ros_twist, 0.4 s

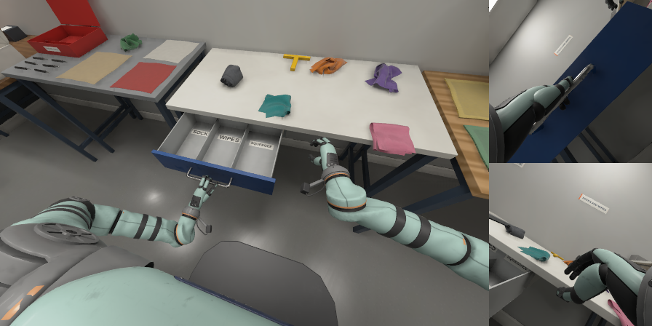R 518 -68 870, 60 34 -72, 76 0 64, 25, tips 12 21 104, 18 58 105, 3 58 105. L 370 278 695, 81 1 -58, -58 0 -81, 0, tips 54 -81 67, 19 -68 88, 4 -71 93. Base. Head 18 48. Camera 157 24 1308, 49 21 -85, 30 -95 -5

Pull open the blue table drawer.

right_twist: {linear: {x: 0.000, y: 0.000, z: 0.000}, angular: {x: 0.00, y: 0.00, z: 0.00}}
right_gripper: {position: 0.025}
right_thumb: {thumb_x: 0.000, thumb_y: 0.000, thumb_z: 0.000}
right_index: {index_x: 0.000, index_y: 0.000, index_z: 0.000}
right_middle: {middle_x: 0.000, middle_y: 0.000, middle_z: 0.000}
left_twist: {linear: {x: -0.009, y: 0.000, z: -0.001}, angular: {x: 0.00, y: 0.00, z: 0.00}}
left_gripper: {position: 0.000}
left_thumb: {thumb_x: 0.000, thumb_y: 0.000, thumb_z: 0.000}
left_index: {index_x: 0.000, index_y: 0.000, index_z: 0.000}
left_middle: {middle_x: 0.000, middle_y: 0.000, middle_z: 0.000}
cmd_vel: {linear: {x: 0.000, y: 0.000}, angular: {z: 0.000}}
head: {pan: 0.00, tilt: 0.00}
